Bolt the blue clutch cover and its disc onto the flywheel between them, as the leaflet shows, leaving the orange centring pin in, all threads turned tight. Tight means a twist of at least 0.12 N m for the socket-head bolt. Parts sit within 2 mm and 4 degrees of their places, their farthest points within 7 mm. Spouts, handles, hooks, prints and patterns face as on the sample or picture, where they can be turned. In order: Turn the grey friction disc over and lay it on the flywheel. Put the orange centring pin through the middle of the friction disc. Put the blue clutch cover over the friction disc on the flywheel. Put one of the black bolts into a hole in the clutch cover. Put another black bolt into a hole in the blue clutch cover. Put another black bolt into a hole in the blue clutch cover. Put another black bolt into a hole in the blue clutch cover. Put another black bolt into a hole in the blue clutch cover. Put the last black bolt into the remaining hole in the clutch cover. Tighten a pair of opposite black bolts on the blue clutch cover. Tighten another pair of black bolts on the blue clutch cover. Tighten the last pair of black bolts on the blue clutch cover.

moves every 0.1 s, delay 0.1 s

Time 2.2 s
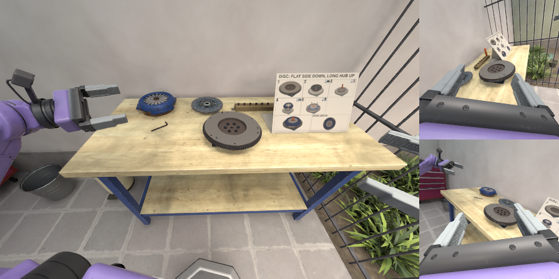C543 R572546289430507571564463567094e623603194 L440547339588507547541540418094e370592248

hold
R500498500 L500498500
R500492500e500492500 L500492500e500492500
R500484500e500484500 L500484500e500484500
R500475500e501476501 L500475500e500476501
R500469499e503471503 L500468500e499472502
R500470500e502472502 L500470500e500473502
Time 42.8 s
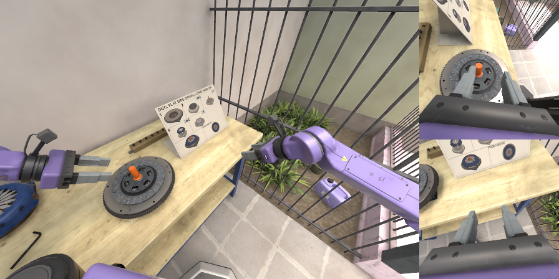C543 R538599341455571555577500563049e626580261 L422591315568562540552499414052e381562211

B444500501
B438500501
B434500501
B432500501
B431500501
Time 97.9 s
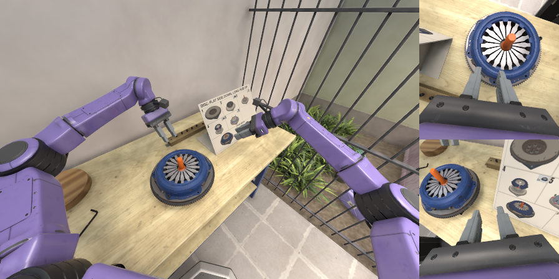C543 R530601368426564519524500597032e604582282 L459600362541588476439507421032e396565302

L496519551498475497500
L496521550498475497500
L497525548498475497500
L497528547498475497500
L496531545498475497500
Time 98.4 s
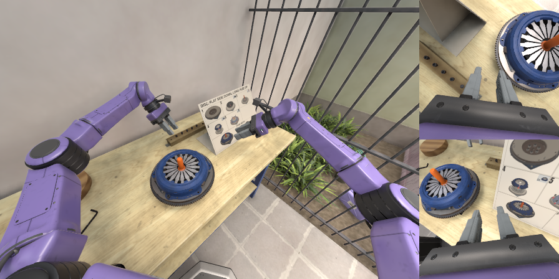C543 R530601368426564519524500597032e604582282 L458609383551585489472505404032e404570308

L496533543498475497500
L496534539498476497500
L497534535498477497500
L498530528498479498500
L498524521498482498500
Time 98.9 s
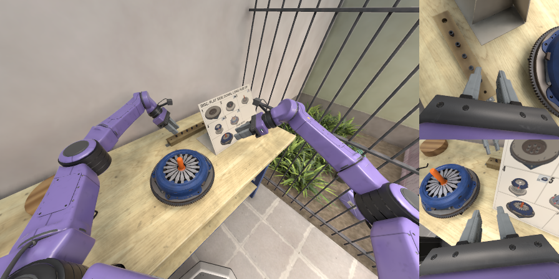C543 R530601368426564519524500597032e604582282 L456622400556582505506501400032e414577313

L499515513499488499500
hold
hold
hold
hold
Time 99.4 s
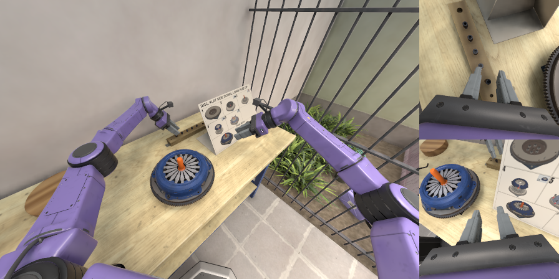C543 R530601368426564519524500597032e604582282 L456627404556582511520500402032e417580314

L500508498500500500491
L500515497
L500518497
L500515498
L500509499
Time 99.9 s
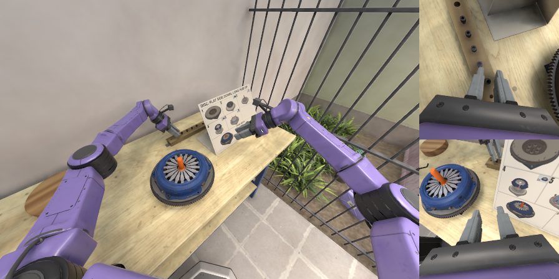C543 R530601368426564519524500597032e604582282 L456632403556582511520500402023e416582314

hold
hold
hold
L500500500500500500477
hold
hold
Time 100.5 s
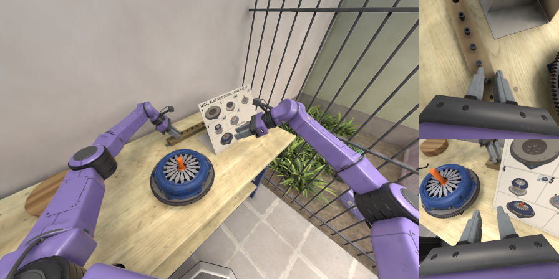C543 R530601368426564519524500597032e604582282 L456633403556582511520500402021e416583314

hold
L500495500
L500485500
L501474498501502500500
L501465495501505500500
L503459488501509500500
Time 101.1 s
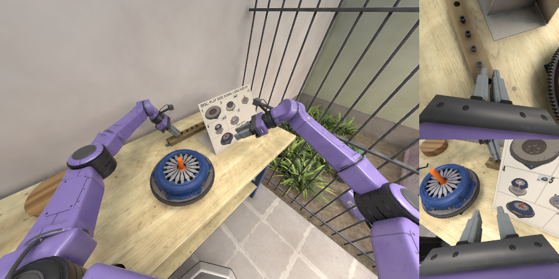C543 R530601368426564519524500597032e604582282 L456629403556582511519500402011e416581314

L506452480500512500500
L509448470499514500500
L512448461499515500500
L514453452499516500500
L516460446499516500500
